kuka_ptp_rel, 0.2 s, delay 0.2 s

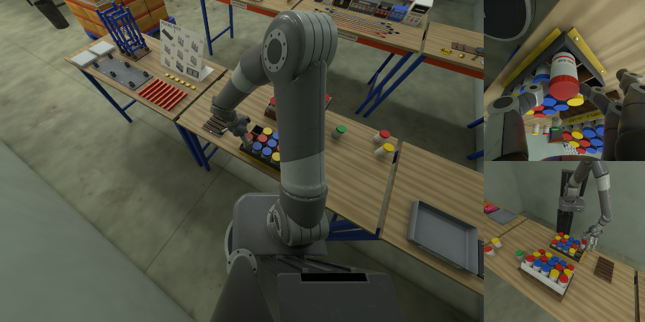R joints -10 35 22 115 -66 59 40, 519 126 131, 12 -39 -91, 97 23 3, 47, tips 0 -37 175, 30 95 176, 0 33 177, -30 95 177. Torso joints 869. Base. Camera 3 157 858, 45 0 -89, 0 -100 0

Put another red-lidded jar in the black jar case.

PTP_REL {A1 0.28, A2 2.15, A3 0.23, A4 -0.26, A5 -2.04, A6 -0.81, A7 2.39}
GRIP(31.8)
